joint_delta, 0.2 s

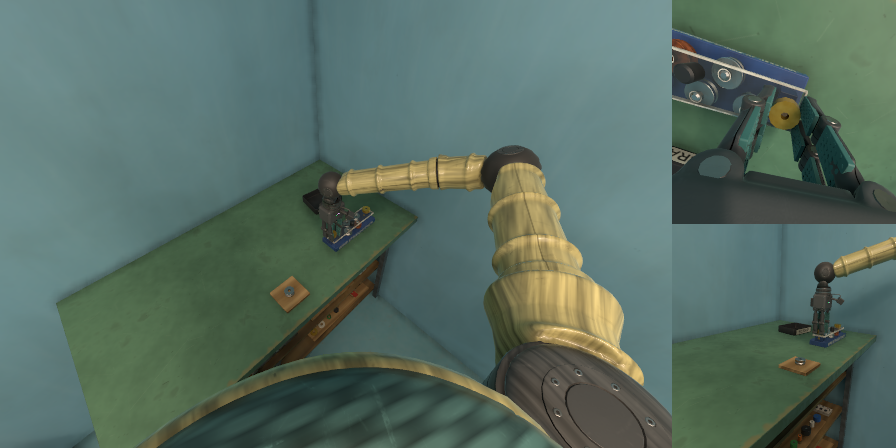R joints 82 48 74 95 83 69 -155, 757 -271 73, 0 0 -100, -41 91 0, 31. Torso joints 845. Base. Camera 124 -31 843, 63 -26 -73, -37 -93 0

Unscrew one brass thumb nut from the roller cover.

R500500500500500500500510 B500500500
